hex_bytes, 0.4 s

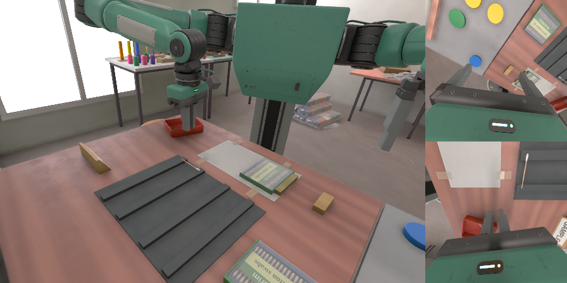R -52 274 582, 1 100 3, -56 4 -83, 13. L 310 139 257, 0 100 0, -94 0 35, 110. Camera 351, 3 49 87, 100 -6 0

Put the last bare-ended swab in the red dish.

B5DB018D679E8129A1E268007F98028008007FF000
